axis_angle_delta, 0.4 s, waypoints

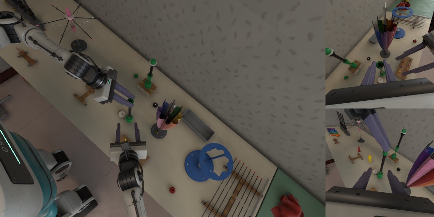R 445 -54 182, 47 69 -55, 83 -56 0, 60. L 510 15 240, 47 -44 -77, -68 -73 0, 27. Base. Camera 302 -236 935, 39 19 -90, 75 -63 19

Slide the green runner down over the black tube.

right position: 0.0 0.0 0.0
left position: 0.0 0.1 -6.8; rotation: -0.74 -0.66 -0.08 0.1; gripper: 2.4
